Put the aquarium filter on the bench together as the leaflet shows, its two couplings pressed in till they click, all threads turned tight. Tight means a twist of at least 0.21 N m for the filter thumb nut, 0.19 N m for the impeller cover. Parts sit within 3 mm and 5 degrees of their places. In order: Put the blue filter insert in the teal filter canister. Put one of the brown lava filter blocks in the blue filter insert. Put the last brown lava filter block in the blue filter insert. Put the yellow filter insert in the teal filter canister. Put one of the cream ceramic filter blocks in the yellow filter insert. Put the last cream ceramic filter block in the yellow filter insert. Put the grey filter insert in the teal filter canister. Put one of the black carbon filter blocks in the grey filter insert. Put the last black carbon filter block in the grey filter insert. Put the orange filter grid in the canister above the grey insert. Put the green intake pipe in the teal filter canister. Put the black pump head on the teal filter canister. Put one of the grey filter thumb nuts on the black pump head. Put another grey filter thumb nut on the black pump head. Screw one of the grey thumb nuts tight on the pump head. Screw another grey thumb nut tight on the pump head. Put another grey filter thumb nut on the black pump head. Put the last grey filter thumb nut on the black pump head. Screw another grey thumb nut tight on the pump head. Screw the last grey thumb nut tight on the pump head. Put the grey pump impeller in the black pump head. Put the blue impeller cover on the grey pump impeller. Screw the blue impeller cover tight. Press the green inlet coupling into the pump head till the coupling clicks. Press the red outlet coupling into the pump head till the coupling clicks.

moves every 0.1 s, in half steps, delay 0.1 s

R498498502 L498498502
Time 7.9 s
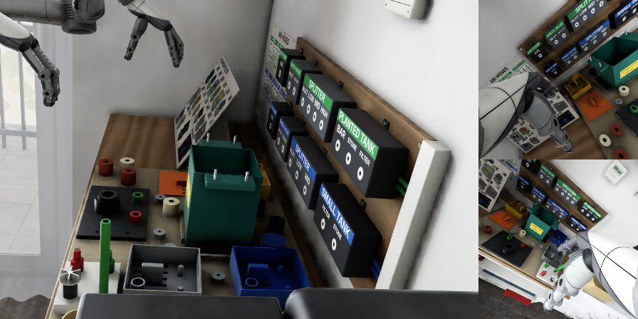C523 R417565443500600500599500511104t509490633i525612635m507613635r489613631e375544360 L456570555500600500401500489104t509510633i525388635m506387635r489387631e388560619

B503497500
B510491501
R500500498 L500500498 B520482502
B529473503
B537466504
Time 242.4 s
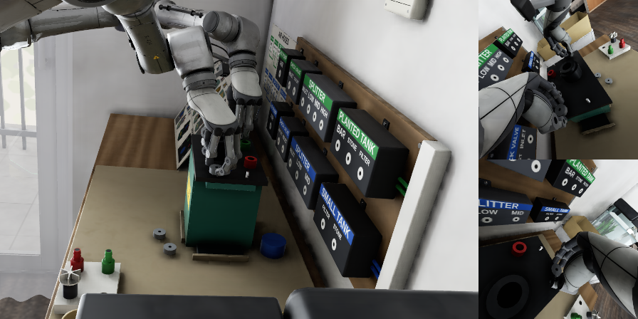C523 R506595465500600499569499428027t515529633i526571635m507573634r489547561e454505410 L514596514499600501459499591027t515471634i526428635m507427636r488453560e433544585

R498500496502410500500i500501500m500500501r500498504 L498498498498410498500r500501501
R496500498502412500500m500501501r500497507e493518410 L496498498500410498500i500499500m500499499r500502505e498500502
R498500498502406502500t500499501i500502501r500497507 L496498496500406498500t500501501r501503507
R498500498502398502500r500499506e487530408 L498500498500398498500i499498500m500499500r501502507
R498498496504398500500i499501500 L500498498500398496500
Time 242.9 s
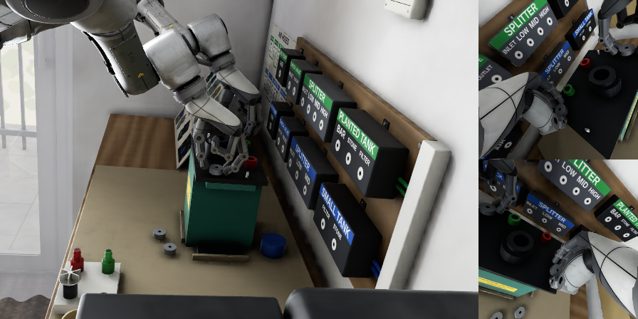C523 R505596465500600498600501507029t515528634i526573635m507573635r489544567e452508386 L514596514499600500404499527028t515471634i526428635m507426635r489455565e429538587

R498498496504408500500e486512452 L500496496502408496500r500500502
R500498496504418502500r500500501 L500496498502416498500r500500502
R500496498504426502500 L498498502502424500500t500501500r500500502
R502494502502434500500e512524490 L498500502502434500500e532486435
R500498504502440500500e531576469 L498498500502438500500r500500501e528480433
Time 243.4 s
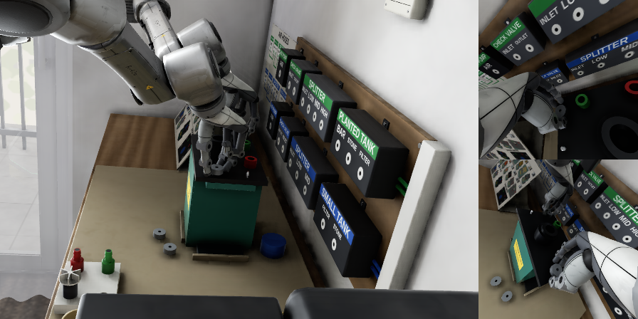C523 R505596464500600499560501580030t515528634i525574635m507574635r489543571e448509375 L515596514500600499416500446029t515472634i525427635m507426635r489456570e439536573

R496500500500436500500e539606465 L498496498502434500500
R498500496500424502500 L498498498502422502500e531494421
R498498498500412502500 L498500500502412502500e525466399
R496500502500408502500 L498500502502410502500e518450383
R494502502500410502500 L496498502502410500500e512458380
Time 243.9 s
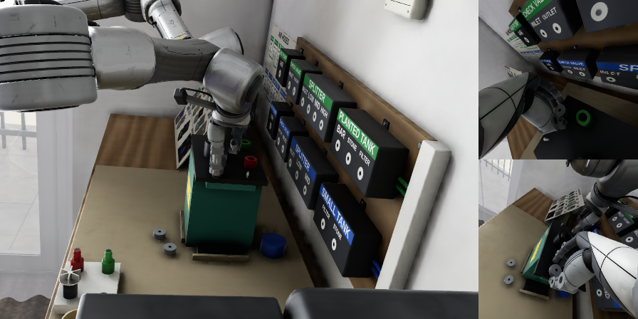C523 R506596464501600499496501600030t515527634i525574635m507574635r489543571e457531371 L515597514500600499470499405030t515473634i525427635m507426635r489456571e445530554

R496502502500438504500 L496496500502438500500e509480410
R498502502500474502500 L496494500502474500500
R496500502
hold
hold
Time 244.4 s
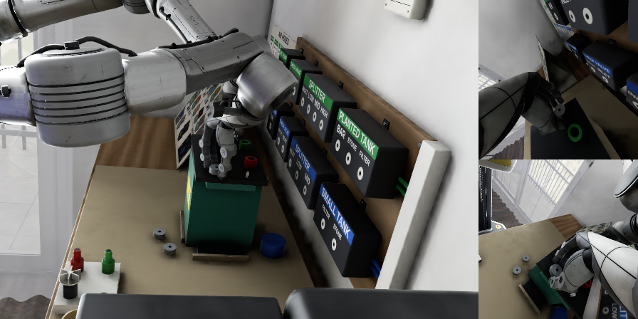C523 R505597464500600501452500588030t515527634i525574635m507574635r489543571e463540379 L515597514500600500515500401030t515473634i525427635m507426635r489456571e447523537

hold
R498500500498502502500t501503500i500498500m500498500 L500500502t500497500i500501500m500503500e502504490
R498498500t501506500i500495500m500495500 L500498502500502498500t501495500i500504500m500505500e500496488
R498498500498504500500 L498496502500504498500t501495500m500505500e498492488
R496498502500510498500t500501500i501500500m499500500 L496496502500510500500t500501500i500504500m500504500e498492492
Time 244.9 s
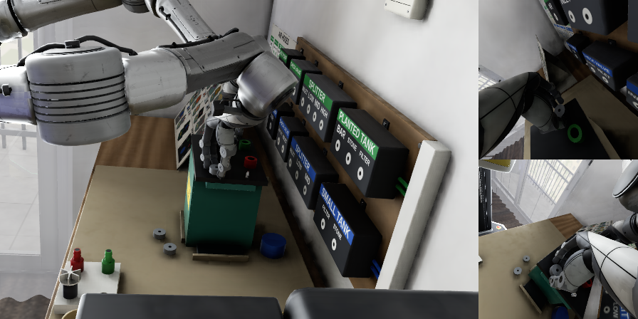C523 R506597464499600500453500588026t515530635i525572635m507571635r489543571e463539379 L515597514500600500514500401026t515471634i525428635m507429635r489456571e446522536

R496498502500534498500t501507498i500499499m500499499r500500499 L496498502500534500500t500495499i500501500m500502499e492486514
R498498502500564500500t501514496i499495499m500495498r500500497 L498498502500562500500t501486496i499503499m500505498r500500498
R496496502500582500500t502522493i499491498m500491497 L496496504500582500500t502478493i499507497m500508496r500500497e482490571
R496496504500590498500t502522493m499492497r500500497 L496496504500590498500t502478493i499508498m500509496r500500497
R496496504500586498500t502522493i499489497m499491497r500500497e464420491 L496496506498586498500t502478493i499509498m499511496r500500497
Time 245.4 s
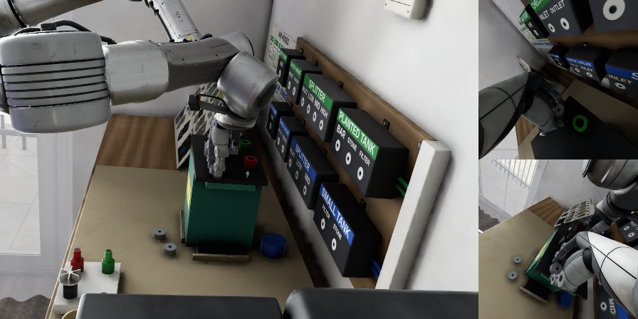C523 R506597464499600499494501600019t516533634i525569635m507568634r489543568e458533371 L515597514499600501471501404020t516468634i525431635m507431635r489456569e443517545

R496496504500578498500t502522493r500500497 L498496504498578500500t502479493r500500497
R496496504500572498500t502522493r500501497e478442513 L500498504498572500500t502479493i499509497r500500497
R494498504500572498500t502520493i498491497m500493497r500501497e496498498 L498496504498572500500t501479493r500500497
R496498504500580496500t501517495i498493498m500495498r500501497e514538490 L498496504498580500500t501478493m500509496r500499497
R496496504500588496500t501514495i499494498m500496498r500501497 L500498502498588500500t501479493r500499497e468518575
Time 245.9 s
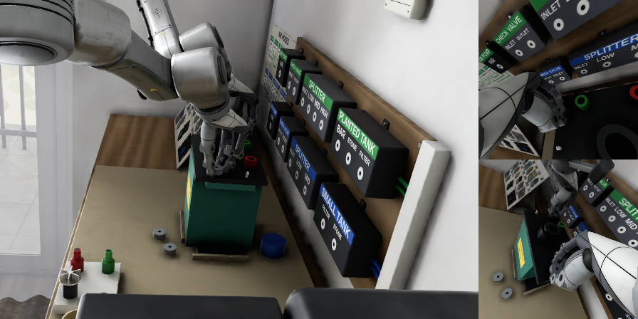C523 R506597464499600498564502577018t516533634i526569635m506567634r489544564e450518370 L515597514500600501414500449019t516467634i526432635m506433635r489456564e435517564

R498498506500598498500t501513496 L498498504498598500500t501478493
R500498506500606498500t501513496r500501499 L498498504496604500500t501479493r500499498e470518557
R500496504498596496500t501518495i498492498m500494498r500501499 L498498504496596498500t501479493
R498496504498582496500t502522492i498490497m500493497 L500496502496582498500t501479493r499498499
R500496502498578498500t502523492e519486583 L500496500498576500500t501479493e508536514
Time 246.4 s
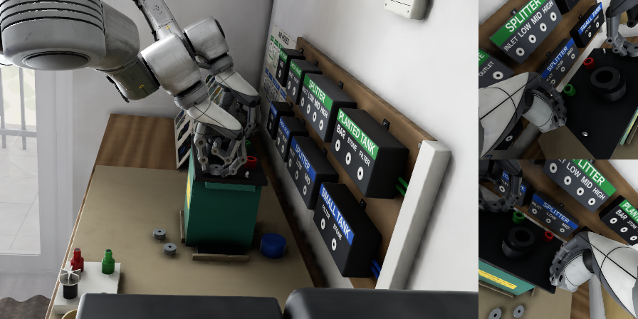C523 R506597464499600500600501498019t516533634i526569635m506567634r489546560e456519381 L514597514500600501407499536019t516467634i526431635m506432635r489455561e427520580

R500496502498578500500t502522493 L500496498500578500500t501479493e521584525
R500496502498580500500t501522493 L500496498498580500500t501479493e533622521
R500496502498586500500t501521493e509490596 L500498500498586502500t501479493e542616495
R500496502498598498500t501518494i499491497m500494498 L500498500500598502500t501479493
R500496500496606498500t501518494e505502604 L498498500500604502500t500479493
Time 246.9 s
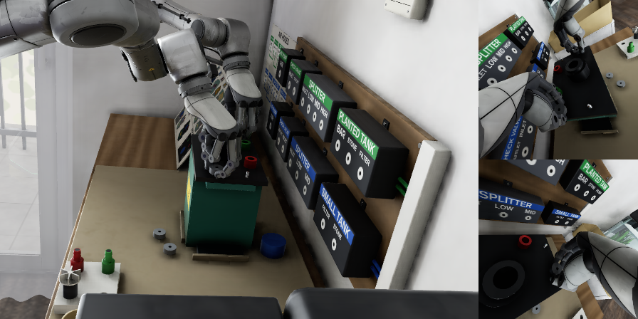C523 R505597464499600500571501429018t516533634i525569635m506567634r489546560e459515402 L515597514501600501457499590019t516467634i526431635m506432635r488453560e432541584

R500498500496600500500t501518494e491488612 L498498498498600502500t500480493i498510497
R498496500498582500500t501519494e481480601 L498498498498582502500t500480493
R498496500498546500500t501521493i498490497m500493497 L496496498500546502500t500480493
Rt501521493i498489497m500492497 L496496496t500480494
R498496498t501521493 Lt500480494
